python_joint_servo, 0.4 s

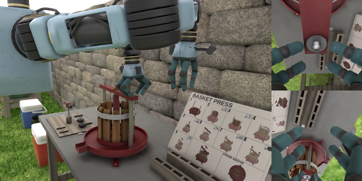R joints 105 66 -92 101 -82 100 16, 464 -327 371, 0 0 -100, -94 -34 0, 44, tips 18 -30 131, 19 30 131, -19 30 131, -19 -29 131. L joints 89 1 -88 83 -93 85 82, 426 -113 284, 3 -11 -99, 100 0 3, 36, tips 19 26 111, 19 -26 111, -19 -25 110, -19 25 111. Torso joints 733. Base. Camera -33 -768 493, 56 80 -22, 82 -57 3
right.servo_j([1.825, 1.159, -1.599, 1.768, -1.433, 1.750, 0.272])
right.gripper.move(0.044)
right.move_thumb(0.018, -0.030, 0.131)
right.move_index(0.019, 0.030, 0.131)
right.move_middle(-0.019, 0.030, 0.131)
right.move_ring(-0.019, -0.029, 0.131)
left.servo_j([1.549, 0.010, -1.539, 1.440, -1.615, 1.480, 1.424])
left.gripper.move(0.036)
left.move_thumb(0.019, 0.026, 0.111)
left.move_index(0.019, -0.026, 0.111)
left.move_middle(-0.019, -0.025, 0.110)
left.move_ring(-0.019, 0.025, 0.111)
torso.move(0.733)
base.move(0.000, 0.000, 0.000)

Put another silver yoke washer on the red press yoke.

left.servo_j([1.583, 0.031, -1.501, 1.458, -1.581, 1.515, 1.413])
left.move_index(0.019, -0.027, 0.111)
left.move_middle(-0.019, -0.026, 0.111)
left.move_ring(-0.019, 0.026, 0.111)
